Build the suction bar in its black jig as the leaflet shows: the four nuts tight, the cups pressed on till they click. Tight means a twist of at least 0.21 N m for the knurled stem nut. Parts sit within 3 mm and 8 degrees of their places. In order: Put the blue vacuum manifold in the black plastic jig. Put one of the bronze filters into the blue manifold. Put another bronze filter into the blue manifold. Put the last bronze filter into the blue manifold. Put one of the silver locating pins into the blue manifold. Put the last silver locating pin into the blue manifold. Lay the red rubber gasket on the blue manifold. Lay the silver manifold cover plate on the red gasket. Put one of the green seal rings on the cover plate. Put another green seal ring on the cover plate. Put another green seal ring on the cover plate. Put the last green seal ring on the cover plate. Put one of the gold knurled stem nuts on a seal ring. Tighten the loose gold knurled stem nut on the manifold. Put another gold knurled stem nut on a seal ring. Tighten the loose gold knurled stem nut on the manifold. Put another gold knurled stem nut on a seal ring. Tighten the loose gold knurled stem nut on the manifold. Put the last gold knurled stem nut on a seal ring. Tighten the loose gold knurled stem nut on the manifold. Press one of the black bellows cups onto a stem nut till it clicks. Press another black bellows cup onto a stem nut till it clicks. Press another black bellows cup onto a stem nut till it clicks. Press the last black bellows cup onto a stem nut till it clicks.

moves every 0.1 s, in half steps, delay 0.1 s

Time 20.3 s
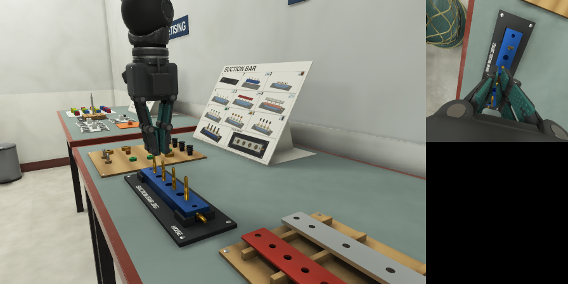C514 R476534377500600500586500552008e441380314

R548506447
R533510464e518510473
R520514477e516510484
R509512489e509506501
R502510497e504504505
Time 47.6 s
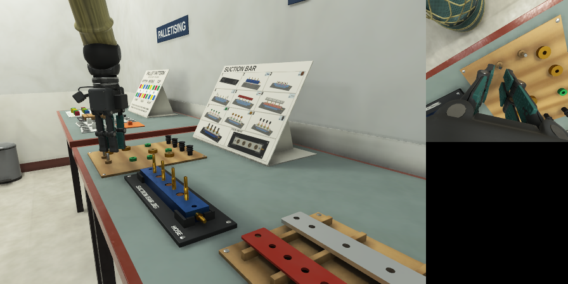C514 R432546434500600500524500597022e434395358

hold
hold
hold
hold
hold
R497510501
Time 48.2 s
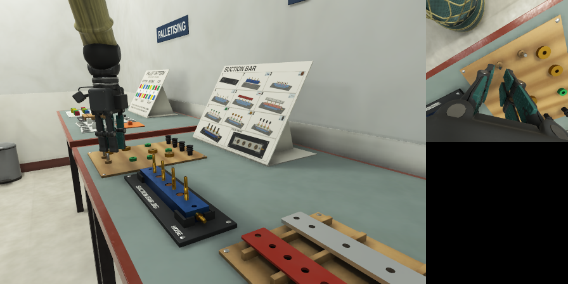C514 R433546434500600500524500597022e434395358

R495518504
R496522502
R499520502
R500512500
R500506500
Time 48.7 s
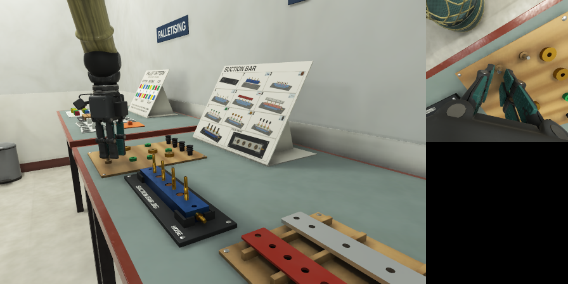C514 R432551434500600500524500597022e433398361

hold
hold
R500500500500500500478
hold
hold
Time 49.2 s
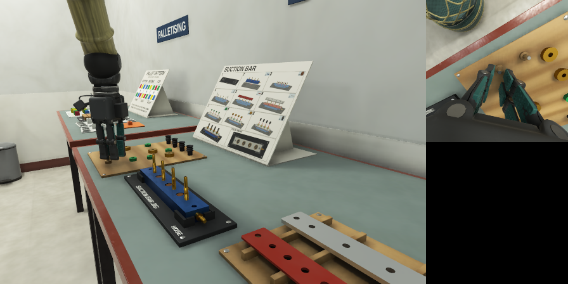C514 R432551434500600500524500597014e433398362

hold
hold
hold
R498482499
R502464497500498500500
R514452488500488500500e519480456
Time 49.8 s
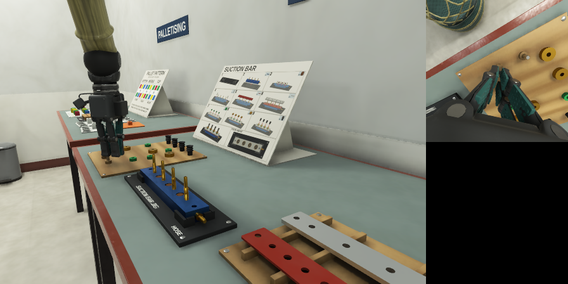C514 R432549434500600500523500597006e433397361

R530452476500476500500e537486438
R545464466500468500500e547494432
R551478461500464500500
R552488459500464500500
R553494457500464500500
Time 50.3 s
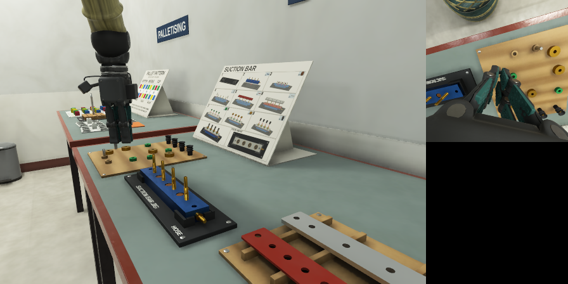C514 R443539426500600501497499600006e443394345

R554496455500464500500e549518436
R555500454498466499500e549520436
R556502456498466499500e546522439
R555502458500466500500e540522440
R547504463501468498500e533520448
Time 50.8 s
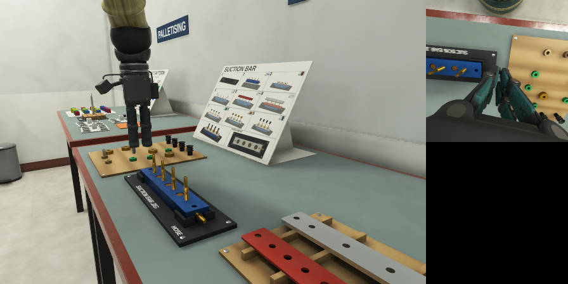C514 R459539412500600501460499592006e458400323

R540506468501474498500
R531510474498484499500
R522514483
R510514492500498500500
R501510498
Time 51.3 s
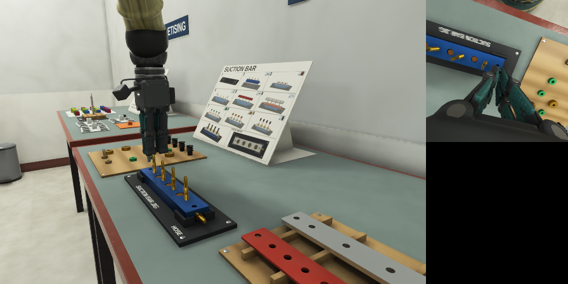C514 R467542406500600501448499585006e463404316

R500506500
R500504500
hold
R500502500
hold
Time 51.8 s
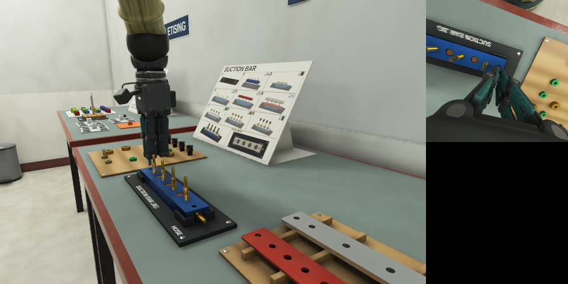C514 R467543406500600501448499585006e464404317

hold
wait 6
R500502500498500499500
R501504498
R500506500
R498508499
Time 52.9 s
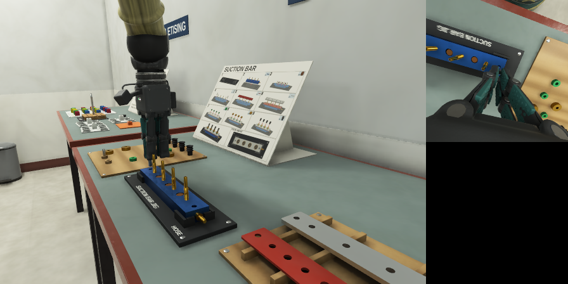C514 R467544406500600500448500585006e463404318

R498510499
R500510500e509512501
R500508500e509512501
R500510500e504506505
R500510500e501504505
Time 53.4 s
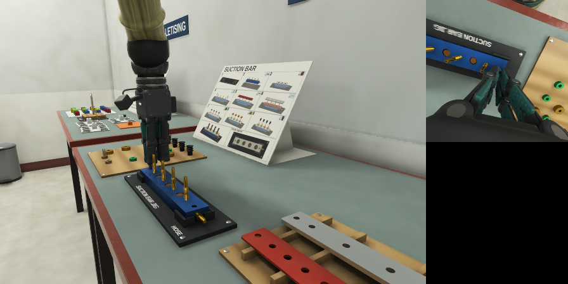C514 R467547405500600500448500585006e465406319

R500508500e501504505
R500508500e501504505
R500506500e500504504
Re499502502
hold
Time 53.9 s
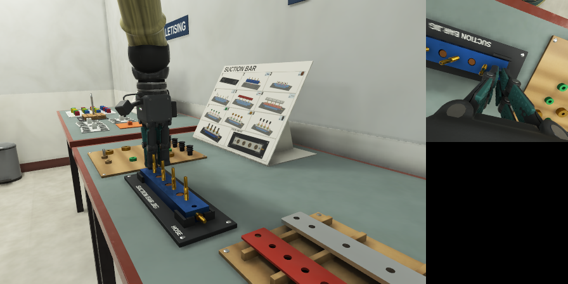C514 R468549405500600500448500585006e465407320

hold
R500500500499500502510
R500500500499500502508
hold
hold
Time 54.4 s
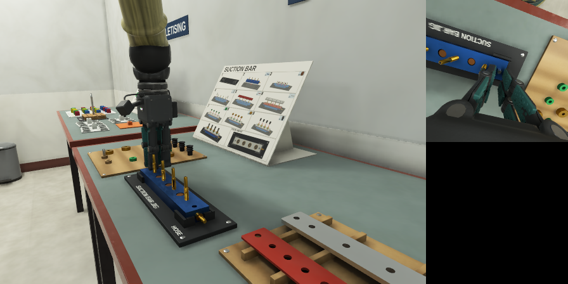C514 R468549405499600500448500585015e466408319

R497490501
R497472501
R487456511501506498500
R466446531500520500500
R444454551498530499507e458464543
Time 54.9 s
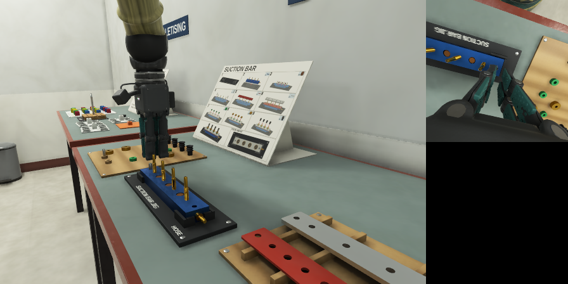C514 R465542407500600500452500588015e463404318

R435470564498534499500
R429486565500536500500
R428492567502536501500e448480576
R428496567502536501500e449486574
R428500567500536500500e445490577
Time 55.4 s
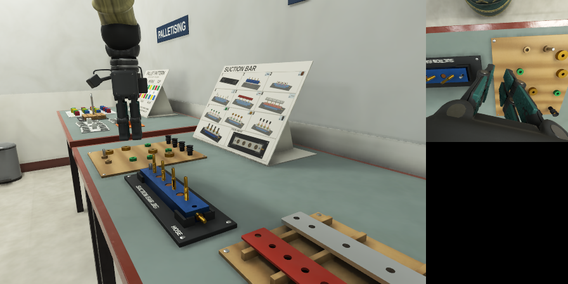C514 R447536425500600500483500599022e449396336

R428506567500536500500
R426510566502536501500
R435516559502532501500
R449528547500528500500e458512563
R467534532500520500500
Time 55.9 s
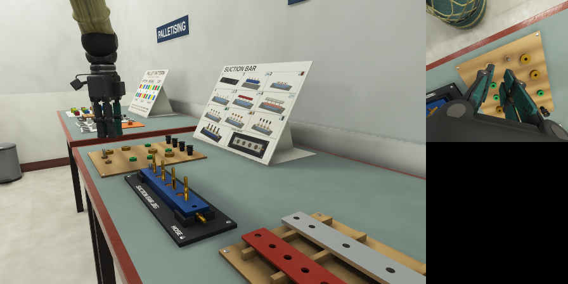C514 R427540443500600499519501598022e430395361

R482532515502510501500
R492524505
R499512502
R500506500
R500502500
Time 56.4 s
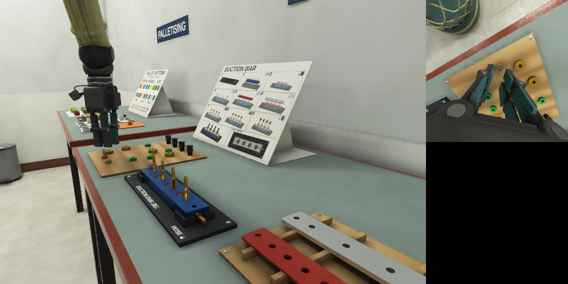C514 R424546445500600500524500597022e428398366

hold
hold
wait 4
R501510503
R504520505
R502524504
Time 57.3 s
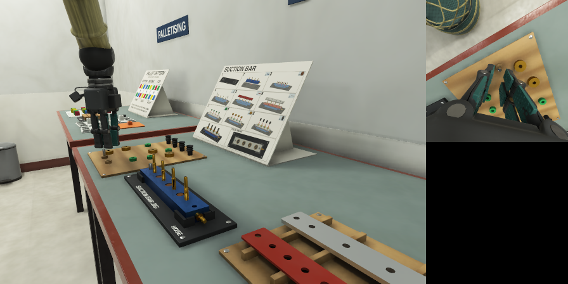C514 R425548446500600500523500597022e429399368

R500520500
R500514500
R500508500
hold
hold
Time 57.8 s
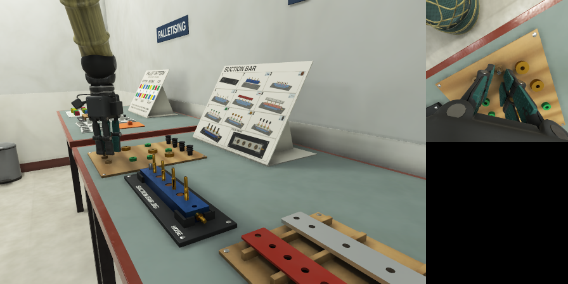C514 R425551446500600500523500597022e429401370

R500498500500500500478
hold
hold
hold
hold
hold
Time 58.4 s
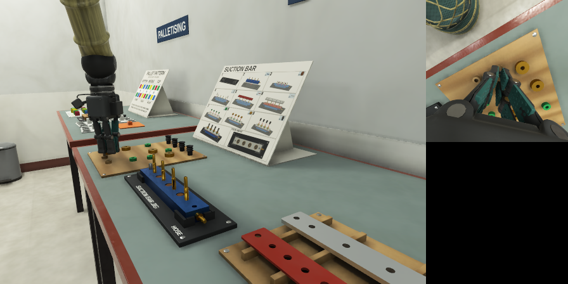C514 R425551446500600500523500597006e429401370

R500480500e504492486
R502456497500502500500e502478473
R510432483500508500500e501460454
R522420467500514500500e502450438
R540430447500516500500e509452426
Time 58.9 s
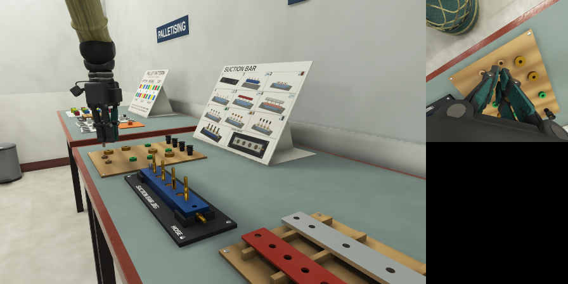C514 R427540444500600501528499596006e429396364

R553450429499518502500e515460423
R561470420499520502500e519468428
R563486417498518499500e521476433
R564494415498518499500e519482437
R564498412498520499500e518484438
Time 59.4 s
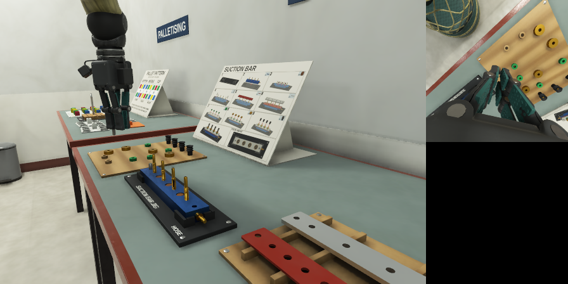C514 R442530423500600501544499590006e433385343

R564500412498520499500
R564500415500518500500
R564500415500518500500e517492436
R565500413498520499500e517494436
R565500413498520499500e515494439
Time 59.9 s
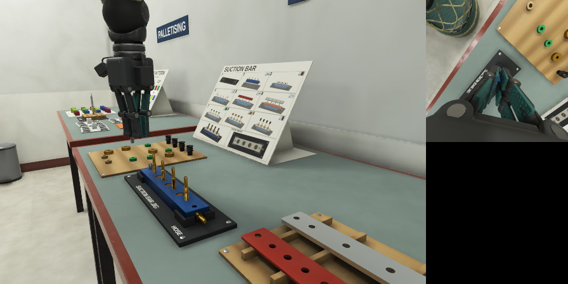C514 R460530399500600501560499580006e438381325

R564498415498518499500e512494440
R563498414498518499500e512496440
R564498415498518499500e512498440
R564498415498518499500e511500442
R564500415498518499500e510504441
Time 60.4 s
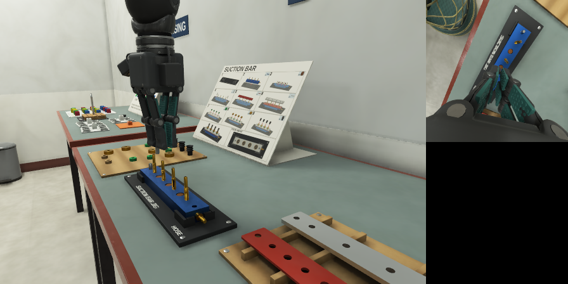C514 R478530375500600501573500568006e443381306

R564500415498520499500e509504442
R560506419498518499500e511506451
R546530439498516499500
R531552463498514499500
R516552484498510499500
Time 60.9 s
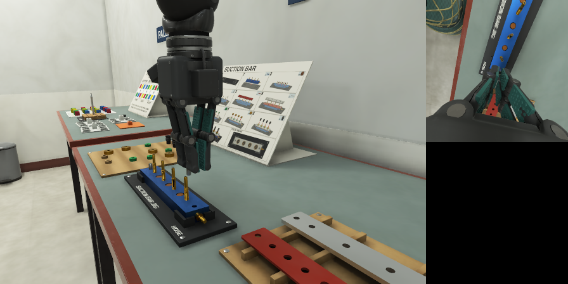C514 R493535354499600501584500555006e447383292

R505540496
R498524499
R498512499501500498500
R498506499
R499504502
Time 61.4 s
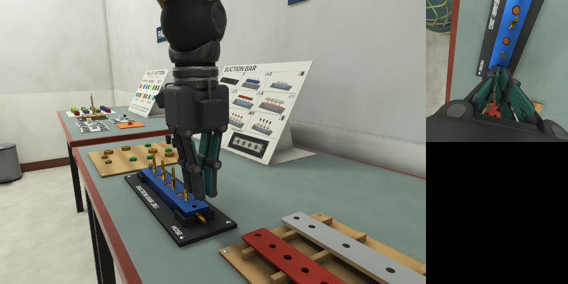C514 R494543352500600501585499552006e451387297

R499504502
Re506504494
hold
hold
hold
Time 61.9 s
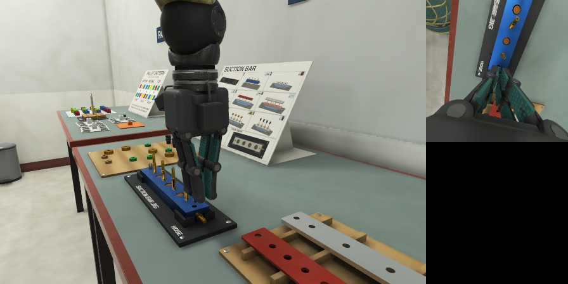C514 R494544352500600501585499552006e452388297

hold
hold
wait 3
R497502498
R497504498
R498506499
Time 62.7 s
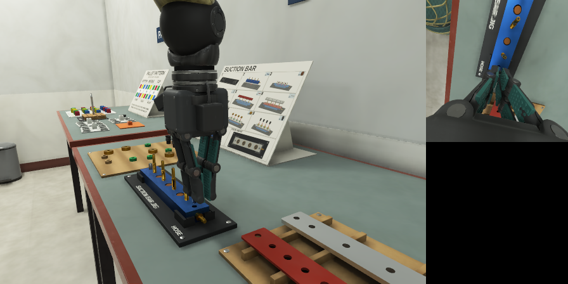C514 R494544352500600501585500552006e452388297

R500508500
R499510502
R499508502
R500508500
R500508500
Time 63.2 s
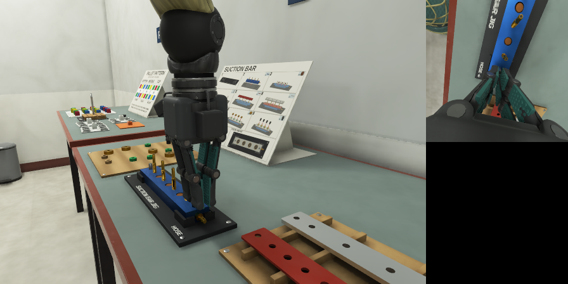C514 R494546352500600501585499552006e453389298

R498508499
R498510499
R500510500
R500506500
hold
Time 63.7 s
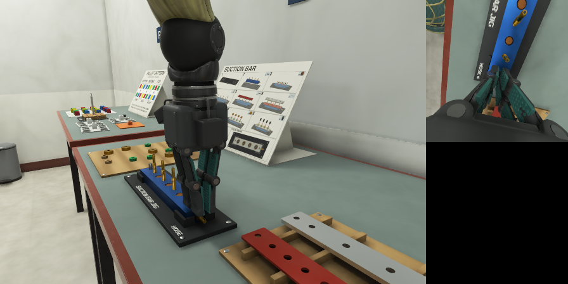C514 R494549352500600501585500552006e454390300

hold
R499500502500500500523
hold
R500500500
hold
hold
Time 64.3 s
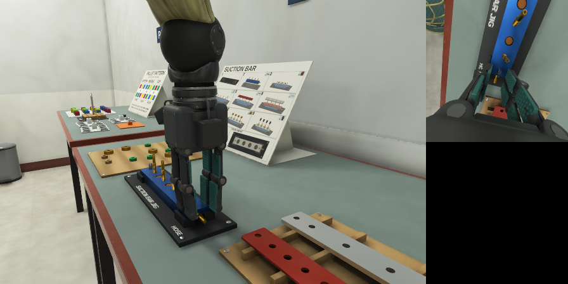C514 R494549352500600501585500552030e454390300

hold
R500490500
R500470500
R513454487e482482459
R534444462e487488432
R553452441499500502534e494496420
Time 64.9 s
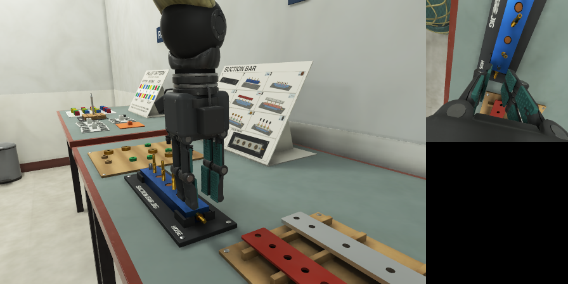C514 R495543351500600501585499552030e452388296

R566470428e505510421
R574488423e512520428
R575496421498500499500e515524435
R573502420e517528440
R572510422e519532448
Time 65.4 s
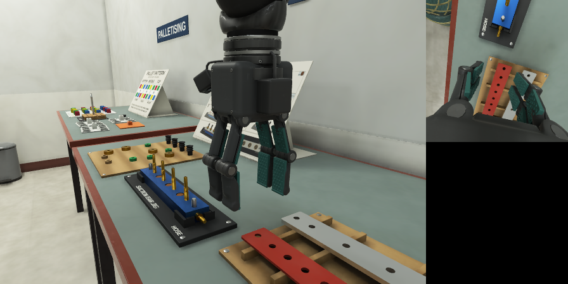C514 R515536329500600501585500552064e454393270

R564522431e522536459
R551534444e524536475
R534538462e523530488
R517534482e521522501
R505526496e514512508
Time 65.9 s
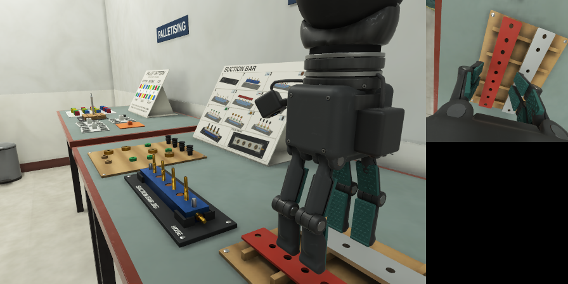C514 R529543314499600500585500552064e460401263

R500514500e505506508
Re502502504
R497500501
R499500502
hold
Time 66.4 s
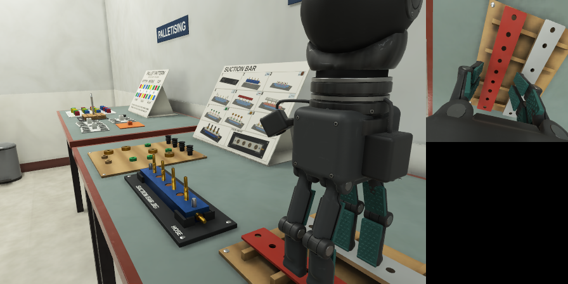C514 R529547313500600500585500552064e462403264

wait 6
R497498501
hold
hold
hold
R495510504
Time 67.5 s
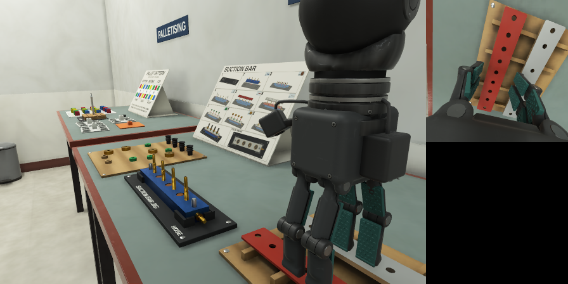C514 R529547314500600500585500552064e462403264

R491520504
R492524502
R496522502
R497514501
R499508502
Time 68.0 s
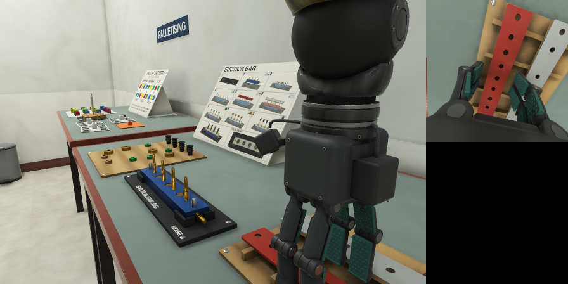C514 R528552314500600500585500552064e464404267

hold
hold
R500498500500500500467
hold
hold
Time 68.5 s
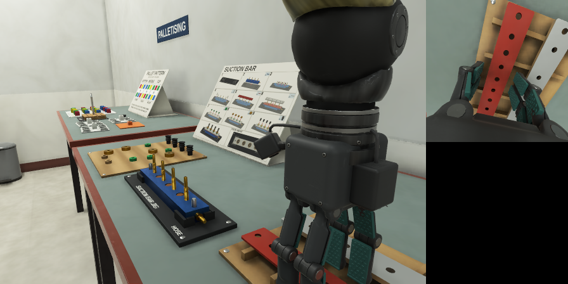C514 R528553314500600500585500552056e464405267

hold
hold
hold
R497482501e491494488
R496460502e481482484
R487436513e470466492
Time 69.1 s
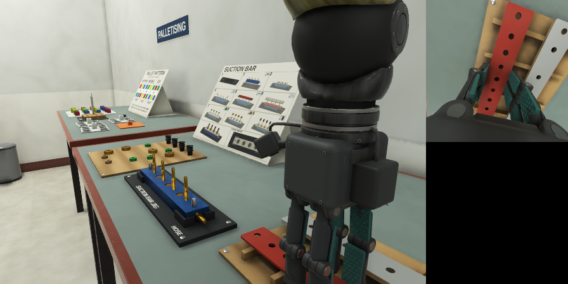C514 R528552314500600500585500552041e463404266

R477422531e462454501
R461432551e464452518
R447450566e471458534
R439470576e477464547
R439484580e482470554
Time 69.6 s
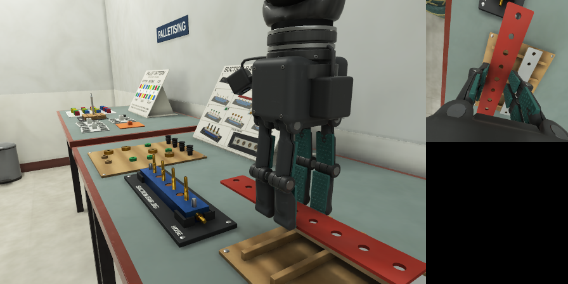C514 R520535325500600500585500552041e454393269

R438494582e484476558
R436498581e486480559
R436498581e486480559
R435500582e487482562
R436502581e486486564
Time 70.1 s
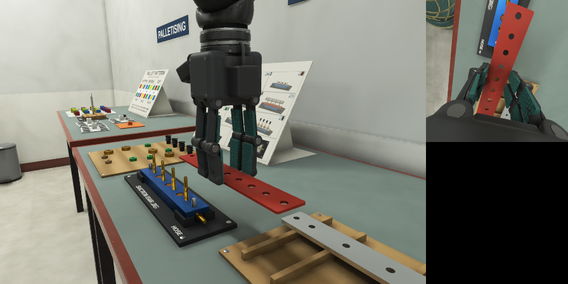C514 R503532347500600500585500552041e449385286

R438500582e483486564
R436500581e481488563
R438500577e481490563
R445504570e484494558
R454508559e488498551
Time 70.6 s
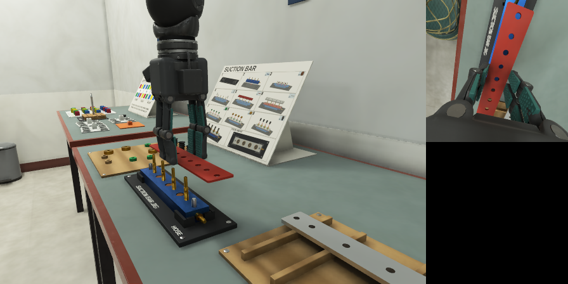C514 R485533369500600500585500552041e444382306

R466512542e494502538
R478514529e499506525
R490514513e504506514
R498510503
R500506500
